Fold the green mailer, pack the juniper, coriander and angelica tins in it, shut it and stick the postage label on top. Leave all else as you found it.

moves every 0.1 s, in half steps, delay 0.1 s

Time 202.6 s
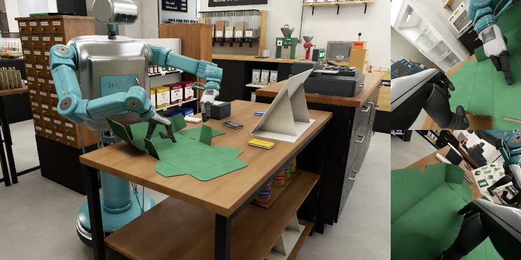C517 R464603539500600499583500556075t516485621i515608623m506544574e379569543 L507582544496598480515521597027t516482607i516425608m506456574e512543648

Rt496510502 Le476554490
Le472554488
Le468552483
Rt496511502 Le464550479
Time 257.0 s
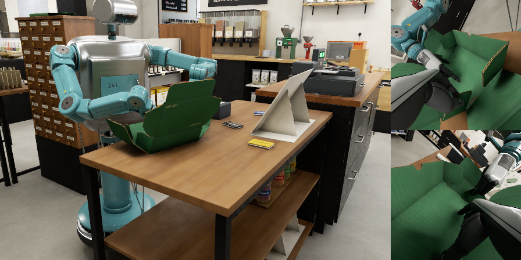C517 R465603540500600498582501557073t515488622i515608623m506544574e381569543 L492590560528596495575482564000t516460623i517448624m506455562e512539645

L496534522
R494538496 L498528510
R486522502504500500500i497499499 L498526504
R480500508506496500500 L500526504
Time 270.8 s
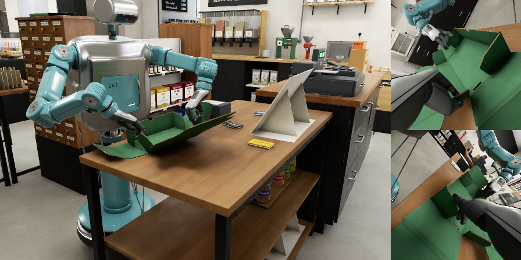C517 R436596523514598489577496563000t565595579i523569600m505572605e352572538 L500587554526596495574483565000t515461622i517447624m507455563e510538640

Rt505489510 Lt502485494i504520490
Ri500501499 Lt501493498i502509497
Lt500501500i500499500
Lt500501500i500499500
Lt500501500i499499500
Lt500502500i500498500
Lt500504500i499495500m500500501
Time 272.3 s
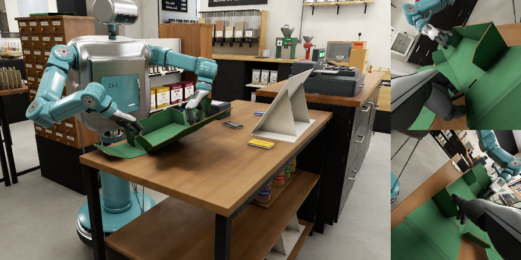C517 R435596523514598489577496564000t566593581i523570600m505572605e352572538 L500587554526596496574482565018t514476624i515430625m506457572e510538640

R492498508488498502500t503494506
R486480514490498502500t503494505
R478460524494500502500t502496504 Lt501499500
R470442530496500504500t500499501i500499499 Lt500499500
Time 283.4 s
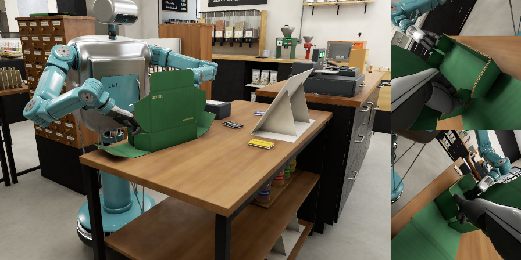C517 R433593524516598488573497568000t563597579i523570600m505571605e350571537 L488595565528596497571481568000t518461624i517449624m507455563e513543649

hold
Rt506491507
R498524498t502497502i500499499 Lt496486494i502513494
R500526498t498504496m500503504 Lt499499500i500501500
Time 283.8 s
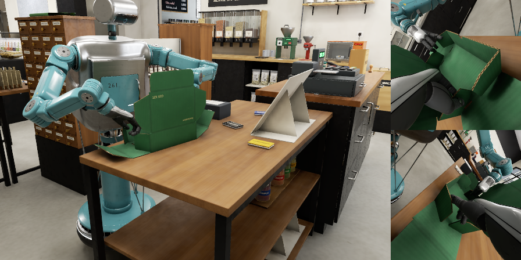C517 R433594524516598487572497569000t569589585i523571601m505572604e349571537 L488594565528596497571481568000t517461623i517449624m507455563e513543649

R500530498t496507494 Lt500501500i500499500
R498532496t496506495 L502502498t500501500i500498500
R498532496t497503497m500503506 Lt500501499i500498499
R498534496m500504507 Lt500502500i500498500
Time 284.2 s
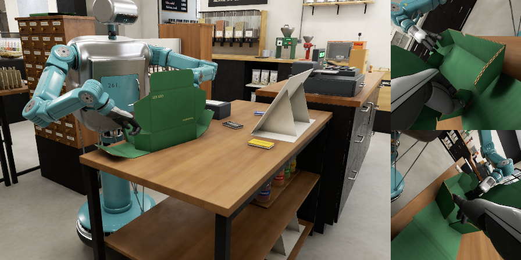C517 R433594525517597486572497569000t567593581i523570600m505571602e349572537 L487594565528596497571481568000t517463624i517447625m507455563e513543649

Rm500504508 Lt499508500i499490500m500500502
Lt498511501i498486501m500501506
R498534496m501505509 Li499488501m500501504
R498536496 Lm500501506
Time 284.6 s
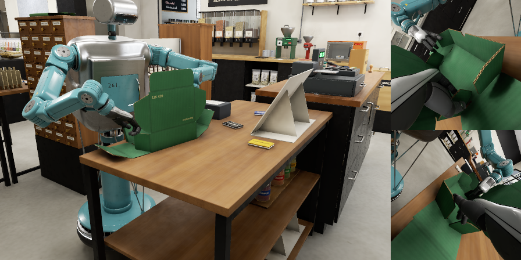C517 R433594525518597486572497569000t564595579i523570600m505571602e348572538 L488594565528596497571481568009t516470624i516438625m507455566e513543649

Rm500506510 Lm500501505
Rm500506510 Lm499500505
Rm500507511
Lm500500502
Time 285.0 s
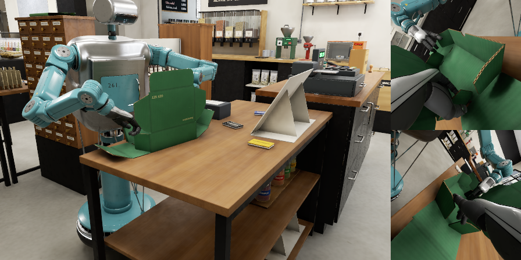C517 R433594525519597486572496569000t564595579i523570600m505571603e348572538 L488594565528596497571481568016t515475624i515431625m506457572e513543649

hold
hold
Rm500508510 L502488496502500500500
L504456494
L506446494
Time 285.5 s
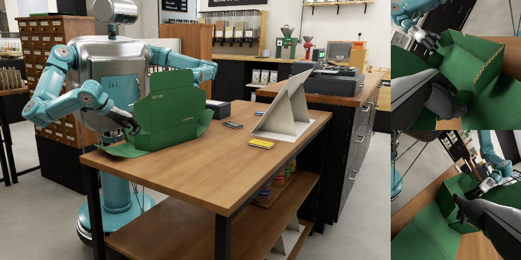C517 R433594525519597486572496570000t564595579i523570600m505570604e348572538 L488593565528596497571481568017t515475624i516431625m506457574e513543649

R498538496 L506468496
Rm500509509
hold
L502504496
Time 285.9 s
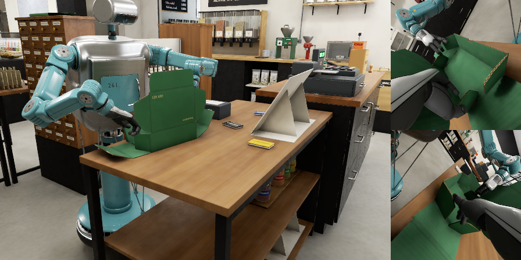C517 R433594525519597486572496570000t564595579i523570600m505571605e348572538 L488586565528596498571481568017t515475624i516431625m507457574e514539648

hold
Rm501509509
L504504494
L504506492
hold
Rm500509509
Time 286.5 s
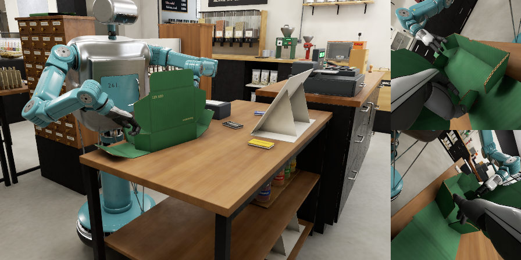C517 R433594524519597486572496569000t564595579i523570600m505571605e348572538 L488586565528596498571481568017t515475624i516431625m507457574e514539648

hold
Rm500510509
hold
L508496510
L514486530502496502500t500499500
L515498532t500497499i500503499
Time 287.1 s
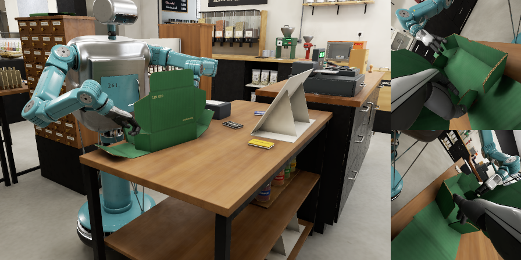C517 R433594524519597486572496569000t564595579i523570600m505572605e348572538 L489585566528596498571481568017t515475624i516431625m507457574e514539649

L510528514t500493499i500507499m500500498
L504548500t500499500i500501500m499500500
L506556500t500495499i501506499m500500499
R500536498m500508508 L506542500t500496499i501508498m500500498
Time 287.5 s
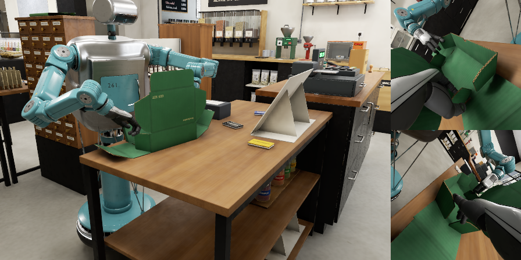C517 R433594524520597486572496569000t564595579i523570600m505573606e348572538 L489588570528596498570481569012t516471624i515431625m506457573e515541653

Rm500507508 Lt500494499i501510498m500500497
Lt500495499i501510498m500500497
Rm501506508 Lt500495499i501510498m500500497
L506508500i502511498m500500497
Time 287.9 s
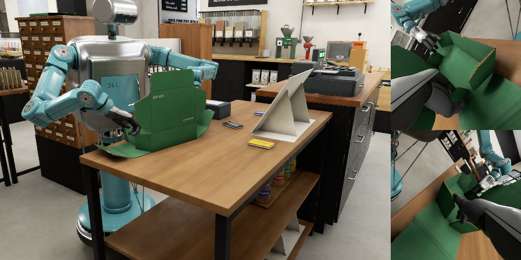C517 R433594524519597486572496569000t564595579i523570600m505574606e348572538 L489593570527596498570481569005t516465623i515433625m506457570e514543653

Rm501505508 Lt500496499i502512497
Lt500495498i502514496
L508508502502498500500t501494498i502515496m500499499
Rm501504508 Lt501495499
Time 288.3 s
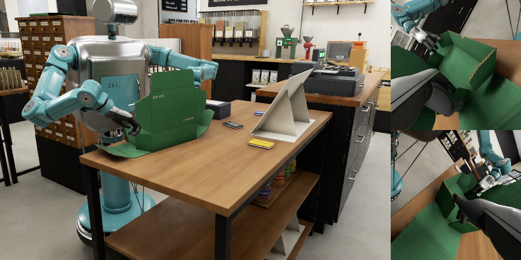C517 R433594524519597486572496569000t564595579i523570600m505573606e348572538 L489593569527596498570482569000t516460621i515435625m506457568e514543653

Lt501496499i503516496
R504518498m500499499 Lt501493498i502510497m500500499
R500502500m499495493 Lt500489496
R498506500m499496493 Lt501487495i501509497
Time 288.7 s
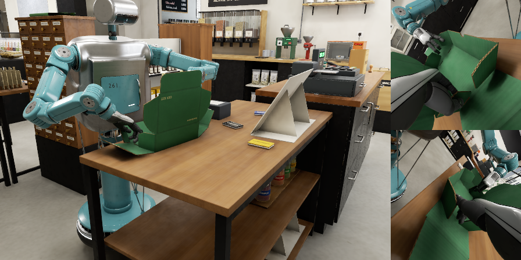C517 R433599524515598485572500569000t564595579i523570600m506576611e349573538 L490593570527596499569481570000t517460622i517446623m506456566e515543654

R500510500 Lt501485494i501511496m500500499
R500510500m500499498 Lt501485494i502512496
Lt501484493i502513495
Lt502482492i503515494m500500499
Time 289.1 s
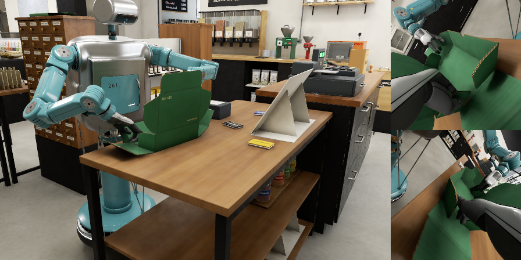C517 R433600524514598485572500569000t564595579i523570600m505573606e349573538 L490593570527596499569481570000t516458622i517445623m506456566e515543654

Rt500501500 Lt502481491i503516493
L500506498
L500512500t502479490i503518492m500499499
L500516500
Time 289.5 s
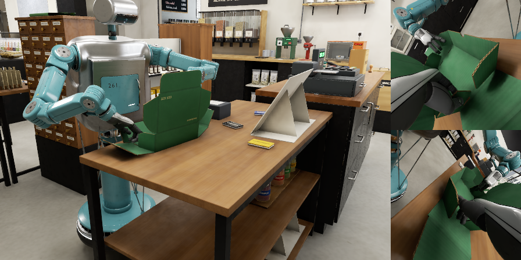C517 R433600524514598485572500569000t565596580i523570600m505572605e349573538 L490593570527596499569481570000t517458622i517446623m507456565e515543654

Rt500499500 L502516500t502478490i504519492m500499499
L502514498
hold
hold
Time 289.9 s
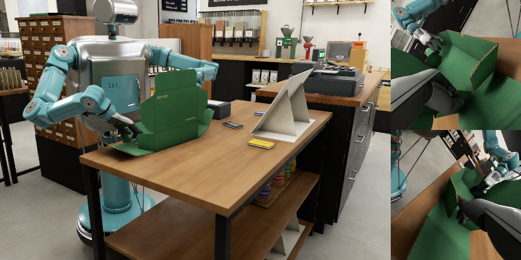C517 R432600524514598485572500569000t564596579i523570600m505572605e349573538 L490595570527596499569481570000t517458622i516446624m507455563e514544654

hold
hold
R500498500
R500486500
R502470500
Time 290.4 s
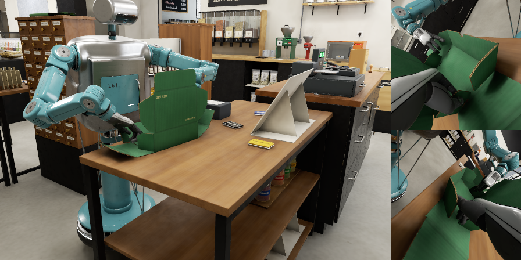C517 R432600524514598485572500569000t564595579i523570600m505572605e349573538 L490595570527596499569481570000t517458622i516446624m507455563e514544654

R502454500 Lt502477488m500500499
R498444504500504500500
R486442512500510502500
R472448522500518502500
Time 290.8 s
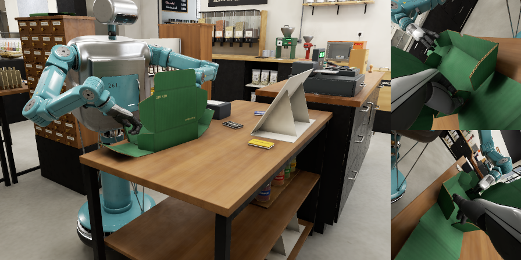C517 R432591525514598485573500568000t564595579i523570600m505572605e349570536 L490595570527596499569481570000t517458622i516446624m507455563e514544654

R460456529500528504500
R455466533500532506500
R470482524502522504500
R488494508
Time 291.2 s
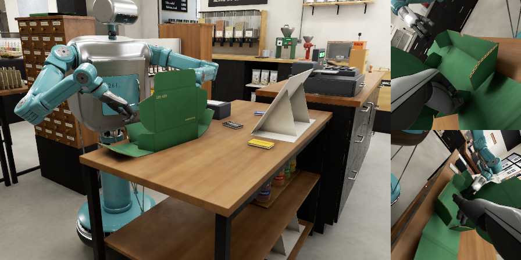C517 R426582530510598482582502557000t564595579i523570600m505572605e342568535 L490595570527596498569482570000t517458622i516446624m507455563e514544654

hold
hold
hold
R500512494502500500500
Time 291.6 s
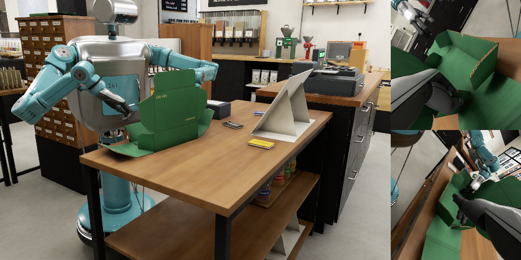C517 R423580532507598482586503551000t564595579i523570600m505572605e340568536 L490595570527596499569482570000t517458622i516446624m507455563e514544654

R500522490504500498500
R500530492504500498500
R502532496
R510528492
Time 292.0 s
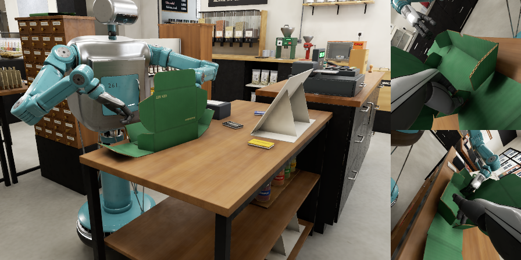C517 R423584530508598485586501551000t564595579i523570600m505572605e339569537 L490595570527596499569482570000t517458622i516446624m507455563e514544654

R518522486
R522516484
R524514486
R526514488
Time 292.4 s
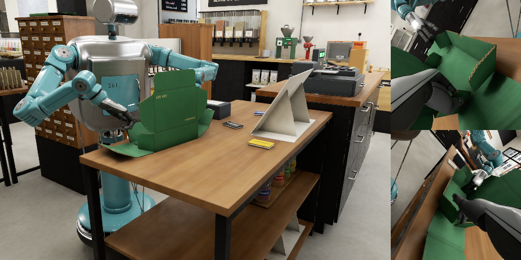C517 R425588528508598485586501551000t565595579i523570599m505572605e341571537 L490595570527596499569482570000t517458622i516446624m507455563e514544654

R528514490
R528516492i500500501
R528518492
R524516492
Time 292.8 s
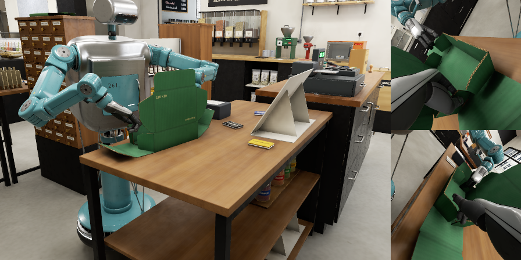C517 R431591526509598485586500551000t565595579i523570599m505572605e346571537 L490595570527596499569481570000t517458622i516446624m507455563e514544654

R518512494
R510510494
R504510496
R502508498500500500500
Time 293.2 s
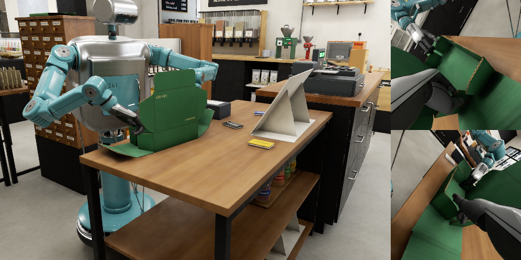C517 R434593525508598485586500551000t565595579i522570600m505572605e349571537 L490595570527596499569482570000t517458622i516446624m507455563e514544654

hold
Rm500501501
hold
Rm500501502
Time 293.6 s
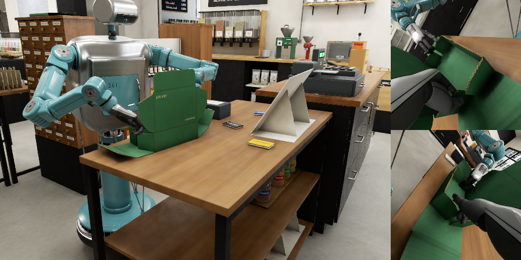C517 R435593525509598485586500551000t565595579i522570600m505571604e349572537 L490595570527596498569482570000t517458622i516446624m507455563e514544654

Lt501477488i504518492
Rm499502502
hold
hold
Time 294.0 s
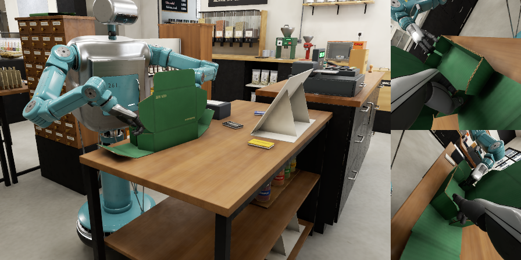C517 R435593525510598485586499552000t565595579i522570600m505571605e349572538 L490595570527596499569481570000t517458622i516445624m507455563e514544654

R502512498
R502518498
R500522498i501501500m499503502
R500526496
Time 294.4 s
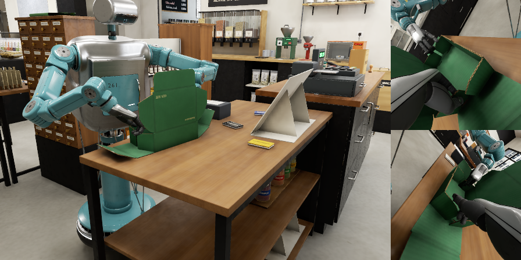C517 R435593525510598485586499552000t565595579i522569599m505571604e349572538 L490595570527596499569481570000t517458622i516445624m507455563e514544654

R500528498
R500530498m500505504
R500532498
Ri501500502
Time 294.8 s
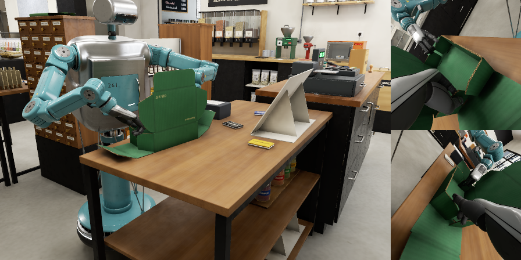C517 R435594525512598486586497551000t565595579i522570598m505570603e348572538 L490595570527596498569481570000t517458622i516445624m507455563e514544654

R498534498m499506505
Rm499507506
Ri501500502
Rm499507507
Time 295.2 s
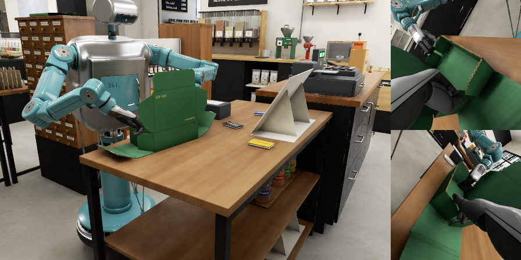C517 R435594525513598486586496551000t565595579i522570599m505570603e348573538 L490595570527596498569481570000t517458622i516445624m507455563e514544654

Ri501500503
Rm499508507
hold
hold
L502504496500500500500
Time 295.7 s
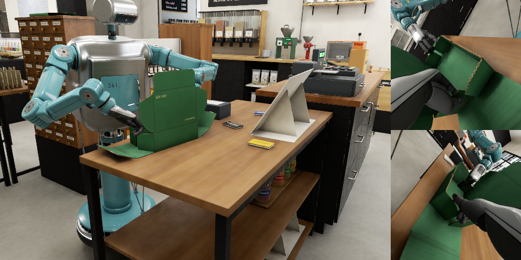C517 R435594525514598486586496551000t565595579i522569600m505571604e348573538 L490595570527596498569481570000t517458622i516445624m507455563e514544654

Rm499508507 Lt501476487i503518492
hold
Ri501501502m498509507 L502504498
Lt499476488
hold
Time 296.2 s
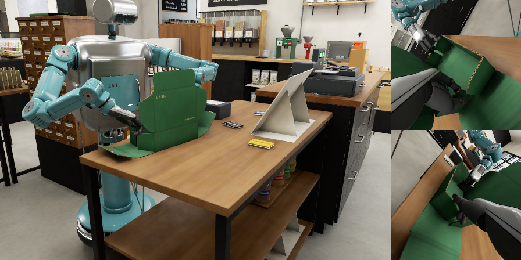C517 R435594525514598486586496551000t565595579i522569600m505571605e348573538 L490595569528596498569482570000t519458622i525446625m507455563e514544654

hold
Ri502502501m498510507 Lt500475487
Lt500486494i494514494
Lt500499500i499501500
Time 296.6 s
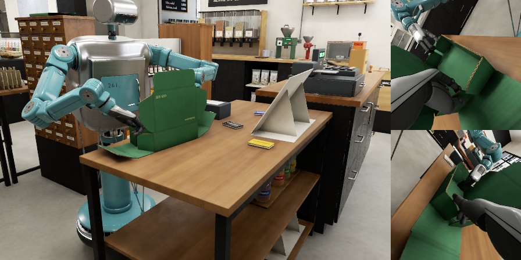C517 R435594525514598486586496551000t565595579i523570600m505571605e347573538 L490595570528596498569482570000t519459622i526446624m507455563e514544654

R502536500 Lt500501500i501499500
Lt501501500i503498500
Ri501500501 Lt501501499
Lt500502500i501498500
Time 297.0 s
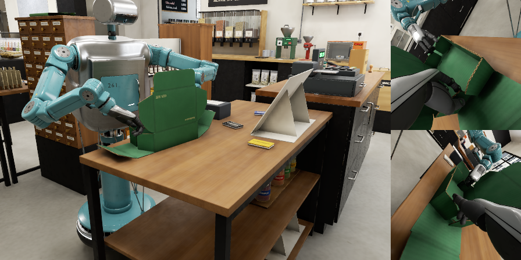C517 R435593525514598486586495551000t565595579i523571600m505571605e348573538 L490595570528596498569482570000t519462623i526444625m507455563e514544654

Rm498511507 Lt498511501i497490501m500501505
Lt497513501i494488501m500502507
Lt497510501i493491501m500502507
Rm498510506 Li494496500m500500506
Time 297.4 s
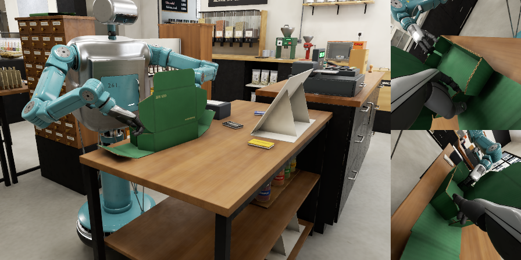C517 R435594525514598486586495551000t565595579i523570599m505572605e348573538 L490595570527596498569481570010t518470624i524435626m507456567e514544654

R500536500i501500502 Lm500500505
Lt499501500i497499499
Li497500499
Ri502500501m499509506
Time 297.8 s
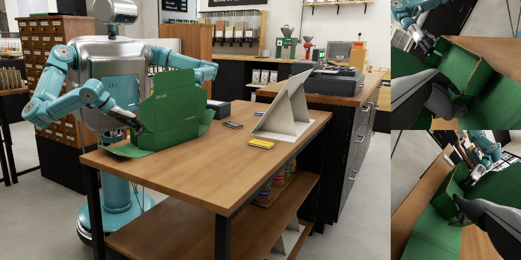C517 R435594525514598486586495551000t565595579i522570600m505572606e348573538 L490595570528596498569481570016t516475624i517431625m507457574e514544654

L504490496502500500500i499500500
L504466498
L504444498
Ri501500502m499508506 L502434498
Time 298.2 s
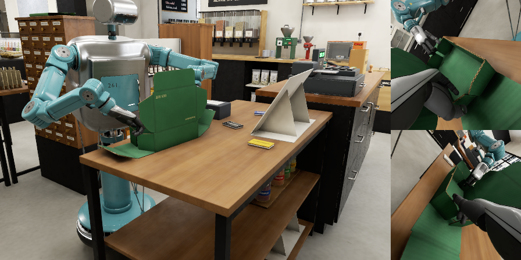C517 R435594525514598486586495551000t565595579i523569599m505573606e348573538 L490590570528596499569481569017t515475624i516431625m507457574e515542653

L502444496
L502470496
hold
hold
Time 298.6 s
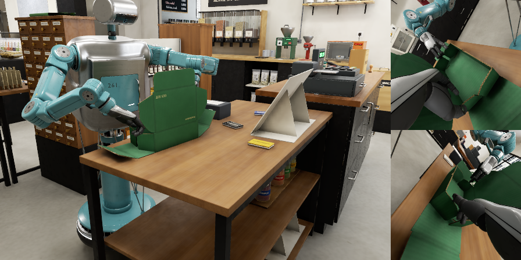C517 R435593525514598486586495551000t565595579i523569599m505572606e348573538 L490581570528596499569481569017t515475624i516431625m507457574e515538653

Ri501501502
Rm498507505
Lt500503501i500495501m499500503
Lt499514502i500484502m499496520
Ri501502501 Lt500524502i501473501m497475543
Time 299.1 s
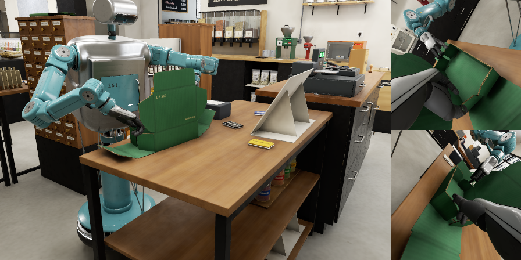C517 R435594525514598486586495551000t565595579i523569600m505572605e348573538 L490581570528596499569481569020t515477625i516428626m506457576e515538653

Lt500531499i505472499m497451545
Lt500524497m499443528
Li504490498m501467508
Rm499507506 Lm501482500
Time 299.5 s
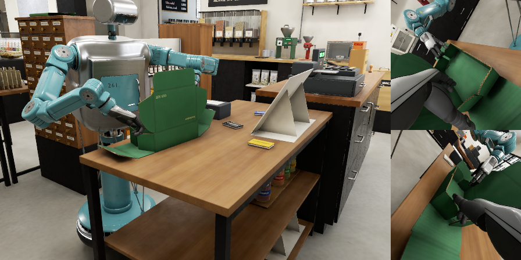C517 R435594525514598486586495551000t565595579i522570599m505572605e348573538 L490581570528596499569481569094t515509624i520398625m503405626e515538653

hold
hold
Ri501500502
L504502500t500494502i500502501m500501500
L520498518498496504500t500488502i500508501m500507500
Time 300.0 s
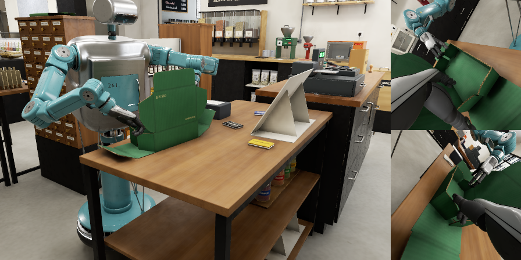C517 R435594525514598486586495551000t565595579i522570599m505572605e348573538 L490581570528596499569481569096t515512623i521396625m504394626e515538653

L535492541496490510500t500485501i500511500m500511499
Rm500507506 L545488555494488512500i500511500m500511500
Ri502500501 L545490557494488514500t500492499i500510499m500511499
L541488559492482518500t500490500i500511500m500512500
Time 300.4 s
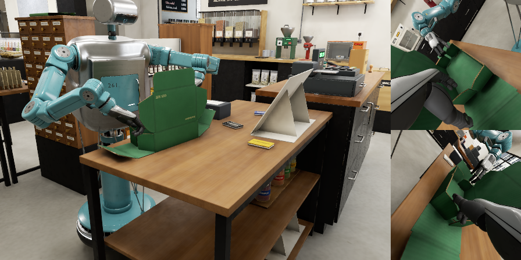C517 R435594525514598486586495551000t565595579i522570600m505572605e348573538 L495579577523597497566486574076t515497625i521408626m504405625e518538663

L539488561492478522500t500486500i500511500m500512500e502490594
L537486561490476524500i500510500m500512500
Ri501500501 L537486561490474524500t500497500i500505500m500505500
L537486561490474524500t500498500i500504500m500505500
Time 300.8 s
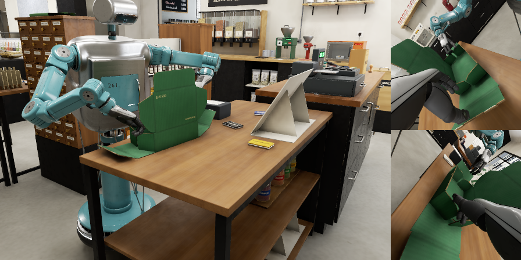C517 R435594525514598486586495551000t565595579i523570600m505572605e348573538 L503576590510599493556501583049t515484625i521421625m504420625e518536682

Rm499506506 L539488561488476524500t501497500i500503500m500501500
L543502561490478520500t501500500i500501500m500501500
L547518561490480514500t500497500i500502500m500502500
Ri501501501m498507506 L541540545492484508500t499500500i500499500
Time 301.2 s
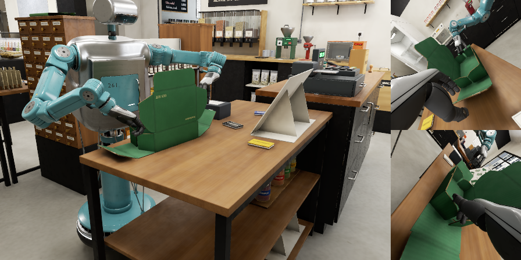C517 R435594525514598486586495551000t565595579i523569599m505572605e348573538 L510573603496599485539516591043t515482625i521425625m504423625e514533701

L528558526492488506500m500501500
L508570504492494504500
L494570486492498504500
L478536470492504504500
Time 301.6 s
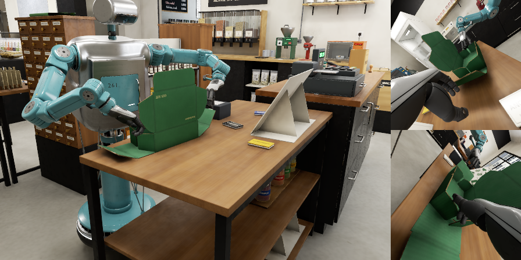C517 R435594525514598486586495551000t565595579i523570599m505572605e348573538 L515583610493597477530524592042t515482625i521425625m504425625e510532709

L471492458494508502500
Ri501501502m499507506 L467464451494512502500
L465460449492512504500
L459462443490514506500e515510460
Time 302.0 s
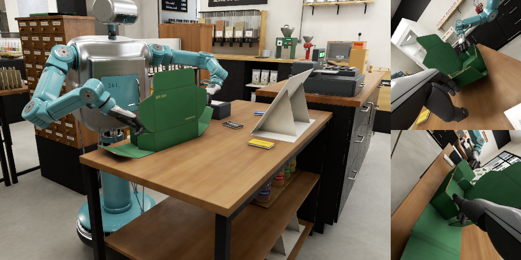C517 R435594525514598486586495551000t565595579i523570599m505572605e348573538 L509584602490596473534529589042t515482625i521425625m504425625e512536705

L451462433486518506500e517514448
L445470425486522508500
Ri501500501 L441484421486522510500
L439500419486522510500
